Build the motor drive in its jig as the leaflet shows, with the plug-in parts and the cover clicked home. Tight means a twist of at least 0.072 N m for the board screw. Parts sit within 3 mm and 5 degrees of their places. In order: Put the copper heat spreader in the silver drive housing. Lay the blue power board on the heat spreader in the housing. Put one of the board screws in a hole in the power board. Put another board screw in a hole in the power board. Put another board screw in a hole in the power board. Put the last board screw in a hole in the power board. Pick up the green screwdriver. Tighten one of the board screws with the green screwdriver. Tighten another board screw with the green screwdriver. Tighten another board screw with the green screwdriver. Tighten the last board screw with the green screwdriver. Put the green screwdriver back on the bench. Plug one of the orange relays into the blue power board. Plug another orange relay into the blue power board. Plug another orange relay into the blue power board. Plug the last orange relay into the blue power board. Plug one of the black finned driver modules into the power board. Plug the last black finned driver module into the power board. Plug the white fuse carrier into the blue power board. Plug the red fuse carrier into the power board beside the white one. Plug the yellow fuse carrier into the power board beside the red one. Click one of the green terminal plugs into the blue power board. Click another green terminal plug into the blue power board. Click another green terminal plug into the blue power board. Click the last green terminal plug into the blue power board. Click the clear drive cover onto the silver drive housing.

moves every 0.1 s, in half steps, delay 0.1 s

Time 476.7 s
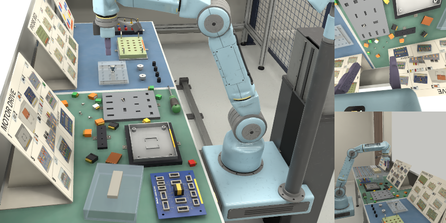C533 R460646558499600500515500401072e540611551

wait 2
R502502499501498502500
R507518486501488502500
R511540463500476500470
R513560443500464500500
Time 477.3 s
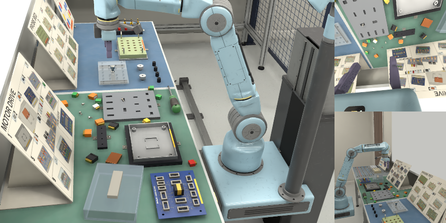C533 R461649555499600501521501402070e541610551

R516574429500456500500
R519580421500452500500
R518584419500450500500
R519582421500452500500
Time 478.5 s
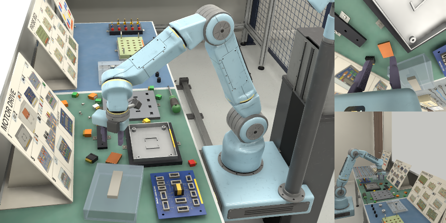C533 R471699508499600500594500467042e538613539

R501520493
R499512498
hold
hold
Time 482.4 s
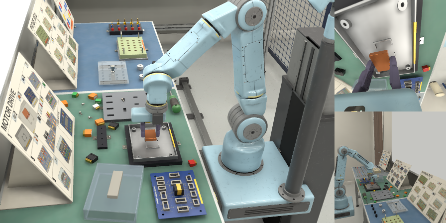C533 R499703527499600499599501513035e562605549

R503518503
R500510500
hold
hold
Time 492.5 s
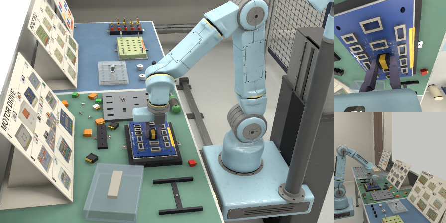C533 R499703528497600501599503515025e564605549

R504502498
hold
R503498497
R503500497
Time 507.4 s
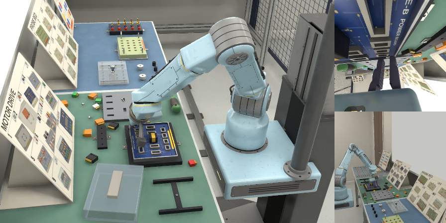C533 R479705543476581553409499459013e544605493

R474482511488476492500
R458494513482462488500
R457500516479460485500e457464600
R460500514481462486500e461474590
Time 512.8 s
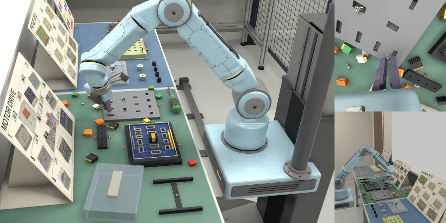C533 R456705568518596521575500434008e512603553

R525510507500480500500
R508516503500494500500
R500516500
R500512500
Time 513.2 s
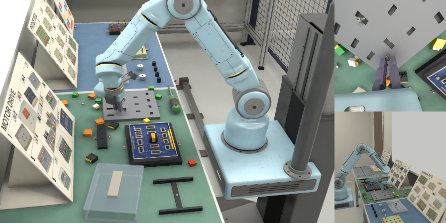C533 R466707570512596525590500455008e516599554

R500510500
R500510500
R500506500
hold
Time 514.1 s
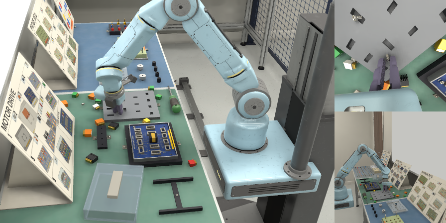C533 R466710570512596525589501455014e515601554

hold
hold
R502498499
R502494499504500498500
R502492499511500495500
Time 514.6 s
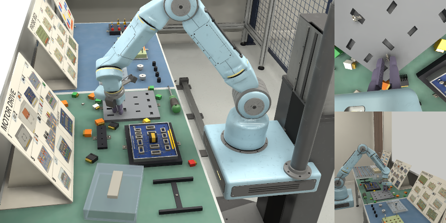C533 R466709570512596525589501455014e515600554

R502496499521500489500
R503498501539500479500
R503498501554500473500
R500494500561500470500
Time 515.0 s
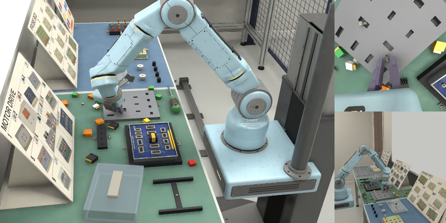C533 R467708570523586545589500455014e512603546

R500492500561500470500
R500496500549498478500
R499500498531498485500
R501502502516500491500
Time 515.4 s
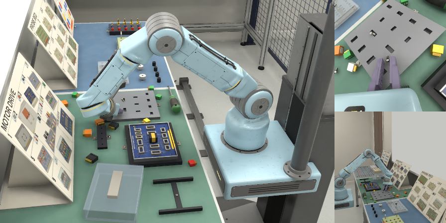C533 R467707570536557574590501456014e503616528

R500506500
hold
R500502500
hold
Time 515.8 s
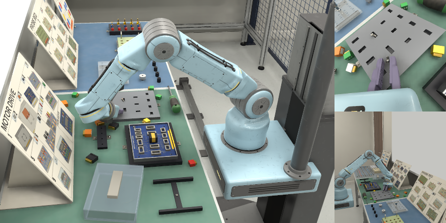C533 R467708570538553576590501455014e501620525

hold
hold
R501500502500494500500
R501500502500490500500
R498500501500492500500
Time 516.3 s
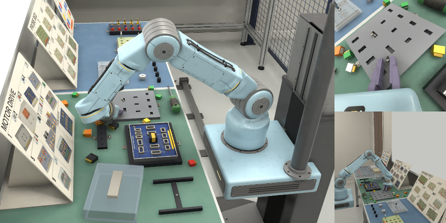C533 R467708570536553577590501457014e501619525

R498502501500496500500
R498504501
R500504500
R500504500
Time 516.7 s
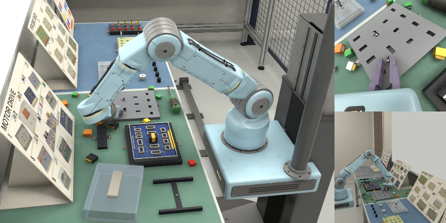C533 R466708570533553578592501460014e502619525

hold
R500502500500500500486
hold
hold
hold
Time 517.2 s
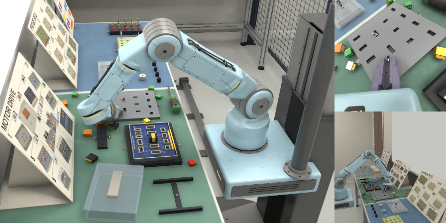C533 R466708570533553578592501460008e502619524

hold
hold
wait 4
R500496500
R500484500
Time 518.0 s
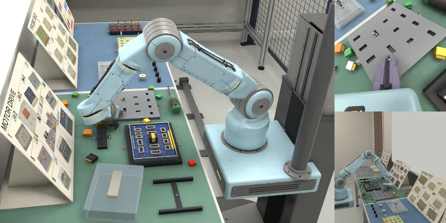C533 R466708570533553578592501460007e502619524

R502462499
R505446496498498501500
R512440482489492505500
R527448465477486507500
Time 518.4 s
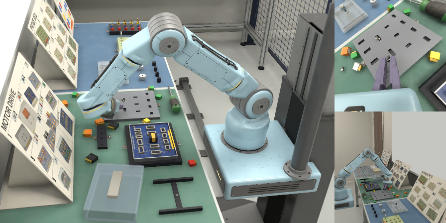C533 R467701570533554578592501461007e506614525

R546470440460476512500
R563492416443466515500
R573502400434462512500
R576506397431462507500
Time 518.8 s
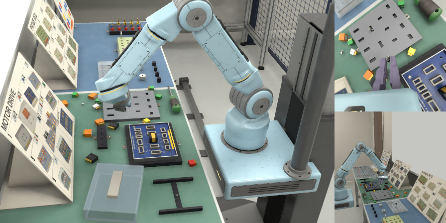C533 R474694560517572567597500475007e525596532

R578504396429462501500
R576502401434462497500
R571502406439464493500
R566502414443468489500
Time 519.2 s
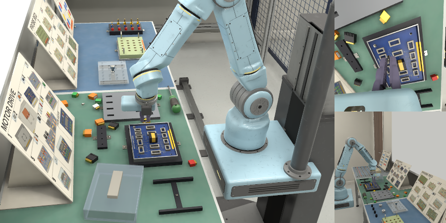C533 R493695535499598521600499509007e544585543

R562502420447470487500
R562506425450472484500
R555512434456476483500
R534528456469484489500
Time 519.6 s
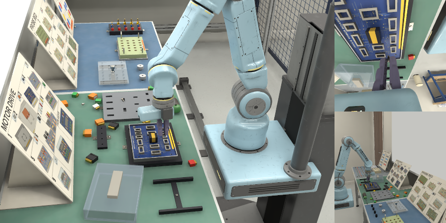C533 R507696517507598483595499533007e550583549

R515538479485492495500
R506534493e462514496
R502520499e478508494
R500508500e490504498
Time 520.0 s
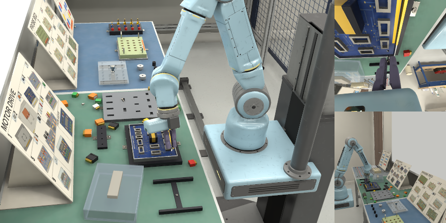C533 R511702511514594470592499540007e541585550

Re497502499
hold
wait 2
R500504500499500498500
R500508500
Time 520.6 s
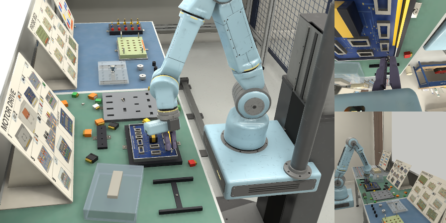C533 R512703511514594470592499540007e540586549

R500508500
R500508500
R500508500
R500508500
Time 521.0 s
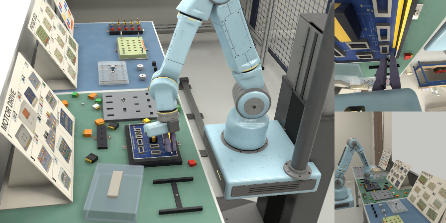C533 R512705511514594470592499540007e538587550

R500506500
R500504500
R500502500
hold
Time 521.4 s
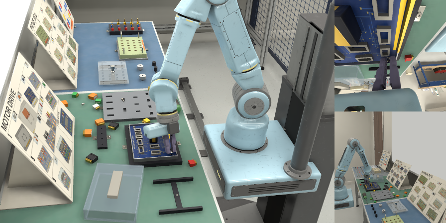C533 R512706511514594470592499540007e537587550

hold
R500500500500500500510
R500500500500500500506
hold
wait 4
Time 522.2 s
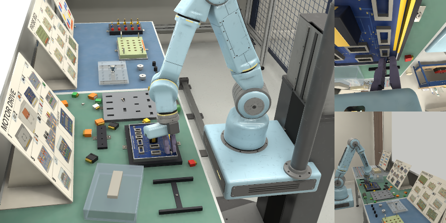C533 R512707511514594470592499540013e536587550

hold
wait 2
R499494498
R498486501
R498472501
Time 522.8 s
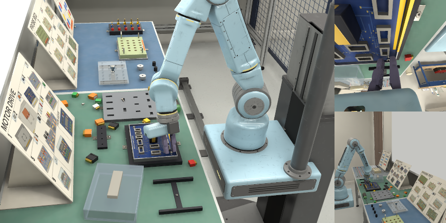C533 R512706511514594470592499540014e537587550

R495460504
R481460517503506503500
R460468534508512503500
R438482554512516504500
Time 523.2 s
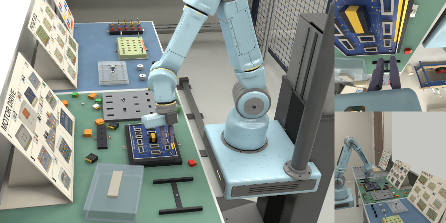C533 R508698514512595471593500537014e545584550

R419494570516522507500
R411500578518524506500
R408502581519526505500
R406502582521526504500
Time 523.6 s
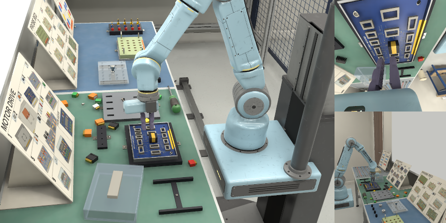C533 R491696529505598481598499521014e542585552

R406502582521526504500
R404502583520526502500
R404502583522526502500
R406502582522526500500
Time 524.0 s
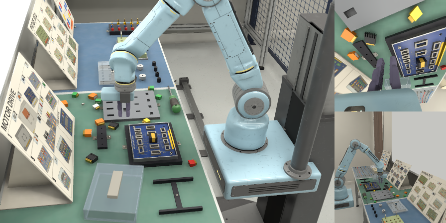C533 R471696548501600496600499501014e532589553

R410502581522526500500
R409502583522526500500
R408500581521524498500
R408500581520524496500
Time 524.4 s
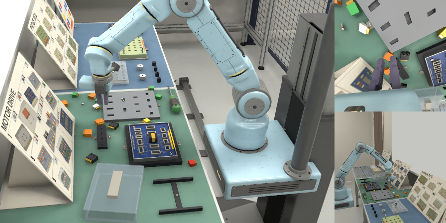C533 R451696566502599511598500481014e519597553

R413502577520524496500e427566496
R424506568518522497500
R443512550514516496500
R465524532507510497500
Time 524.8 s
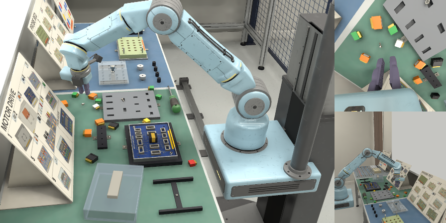C533 R434696582509597523594500465014e503611553

R485536515
R495530504
R498518501501500502500
R500508500
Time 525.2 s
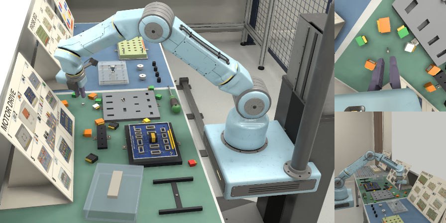C533 R431702585510596525593500462014e497618554

R500504500
hold
hold
hold
R500510500
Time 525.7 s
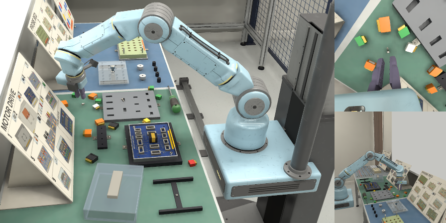C533 R431703585510596526593501462014e497618554

R501520502
R502530504
R504532505
R502528506
